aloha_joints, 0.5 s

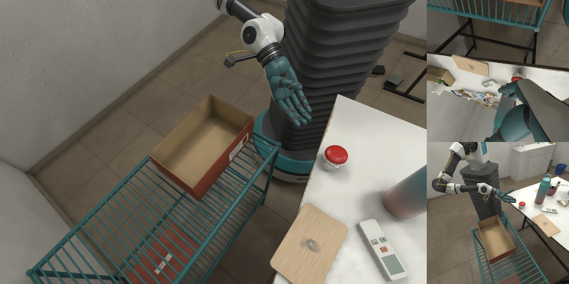R joints -33 52 130 18 -22 -146, 427 -302 287, 94 27 19, 15 19 -97, 96, tips 15 -12 123, 21 106 124, 4 106 125, -13 107 122, -28 104 102. Torso joints 395. Camera 774 -502 728, -54 -2 -84, 11 99 -10
[-0.577, 0.905, 2.262, 0.315, -0.376, -2.546, 1.00, 0.015, -0.012, 0.123, 0.021, 0.106, 0.124, 0.004, 0.106, 0.125, -0.013, 0.107, 0.122, -0.028, 0.104, 0.102, 0.395]

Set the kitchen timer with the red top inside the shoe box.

[-0.586, 0.897, 2.291, 0.404, -0.432, -2.566, 1.00, 0.015, -0.012, 0.123, 0.021, 0.106, 0.124, 0.004, 0.106, 0.125, -0.013, 0.107, 0.122, -0.028, 0.104, 0.102, 0.395]
